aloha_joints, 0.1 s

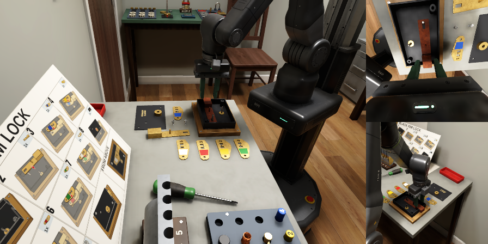R joints 8 28 110 0 42 113, 411 -115 72, 0 0 -100, 86 -51 0, 35. Torso joints 416. Base. Camera 942 434 489, -50 -65 -58, -81 59 3
[0.141, 0.495, 1.918, 0.002, 0.725, 1.969, 0.32, 0.416, 0.000, 0.000, 0.000]

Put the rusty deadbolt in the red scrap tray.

[0.141, 0.503, 1.919, 0.002, 0.717, 1.968, 0.32, 0.415, 0.000, 0.000, 0.000]
